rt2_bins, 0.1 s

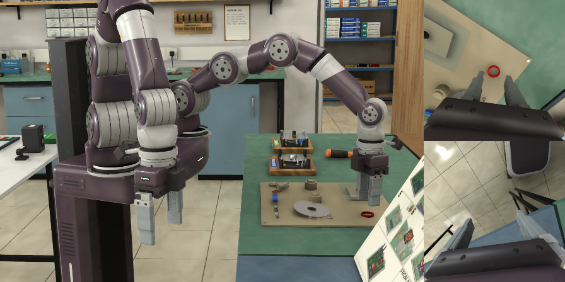R 286 -383 139, 0 0 -100, 0 100 0, 94. L 575 176 49, 0 0 -100, 64 -77 0, 45. Base. Camera 770 -1222 529, -40 89 -23, 91 41 -2

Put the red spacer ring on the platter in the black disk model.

0 128 128 128 128 128 128 0 128 129 122 128 128 128 132 128 128 128
